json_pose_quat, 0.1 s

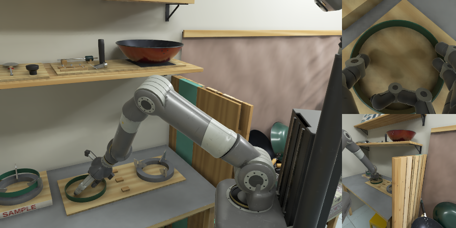R 744 -227 47, 63 -10 -77, -16 -99 0, 114, tips 0 -65 176, 30 71 178, 0 73 178, -30 -25 119. Base. Camera 216 776 809, 14 -93 -35, -99 -16 4
{"arm": {"position": [0.744, -0.227, 0.047], "rotation": [0.027, 0.937, -0.077, 0.339], "gripper": 0.114, "thumb": [0.000, -0.065, 0.176], "index": [0.030, 0.071, 0.178], "middle": [0.000, 0.073, 0.178], "ring": [-0.030, -0.025, 0.119]}, "base": [0.000, 0.000, 0.000]}

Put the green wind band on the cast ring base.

{"arm": {"position": [0.744, -0.227, 0.036], "rotation": [0.027, 0.937, -0.078, 0.340]}}
